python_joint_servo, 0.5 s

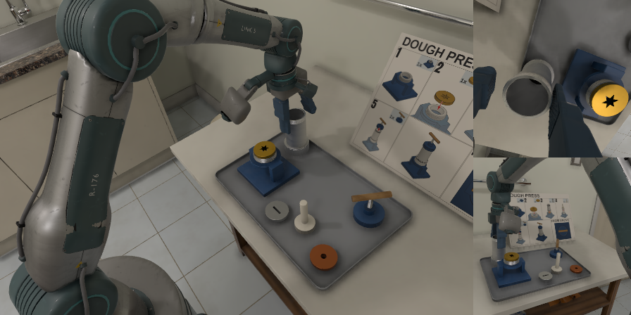R joints -39 34 88 0 59 -78, 494 381 101, -1 -1 -100, -88 -47 1, 76. Torso joints 35. Camera 354 -275 676, -1 72 -70, 97 -16 -18
arm.servo_j([-0.689, 0.595, 1.529, -0.001, 1.026, -1.370])
arm.gripper.move(0.076)
torso.move(0.035)

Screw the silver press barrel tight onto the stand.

arm.servo_j([-0.684, 0.606, 1.534, 0.009, 1.008, -1.380])
arm.gripper.move(0.036)
